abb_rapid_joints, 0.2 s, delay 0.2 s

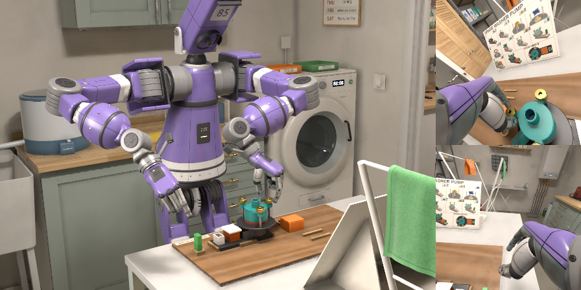R joints 113 76 -126 109 60 -27 77, 476 -298 164, 13 45 -88, 96 -27 0, 20, tips 15 23 125, 15 71 126, 7 43 74, -10 41 65. L joints 95 10 -106 100 55 -99 131, 436 -3 123, 0 0 -100, -78 -62 0, 10, tips 15 -29 124, 15 -64 126, 6 -44 69, -10 -41 61. Torso joints 535. Base. Camera 1665 -889 665, -84 49 -24, 51 86 -3
T_ROB_R: MoveAbsJ [113.2,76.5,-125.7,109.3,60.0,-26.9,76.6], vmax, fine, tool0;
T_ROB_R: g_MoveTo 19.6;
T_ROB_R: Set_thumb [15.3,22.5,124.6];
T_ROB_R: Set_index [15.2,71.3,125.6];
T_ROB_R: Set_middle [6.7,43.0,73.6];
T_ROB_R: Set_ring [-9.9,40.6,65.5];
T_ROB_L: MoveAbsJ [94.7,10.2,-105.9,99.6,55.3,-98.7,130.9], vmax, fine, tool0;
T_ROB_L: g_MoveTo 9.8;
T_ROB_L: Set_thumb [15.3,-28.9,124.0];
T_ROB_L: Set_index [15.4,-63.9,125.5];
T_ROB_L: Set_middle [6.3,-43.5,69.1];
T_ROB_L: Set_ring [-9.8,-40.6,61.0];
Set_torso [534.7];
Set_base [0.0,0.0,0.0];

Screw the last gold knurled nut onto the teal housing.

T_ROB_R: g_MoveTo 19.2;
T_ROB_R: Set_thumb [15.3,23.1,124.6];
T_ROB_R: Set_index [15.2,70.3,125.7];
T_ROB_R: Set_middle [6.6,42.9,73.3];
T_ROB_R: Set_ring [-9.9,40.6,65.3];
T_ROB_L: MoveAbsJ [101.5,25.2,-114.4,112.9,43.0,-62.8,91.8], vmax, fine, tool0;
T_ROB_L: g_MoveTo 0.0;
T_ROB_L: Set_thumb [16.3,-39.6,121.1];
T_ROB_L: Set_index [17.1,-52.5,121.9];
T_ROB_L: Set_middle [6.4,-43.6,65.3];
T_ROB_L: Set_ring [-9.8,-41.6,57.4];
Set_base [0.1,0.0,0.0];
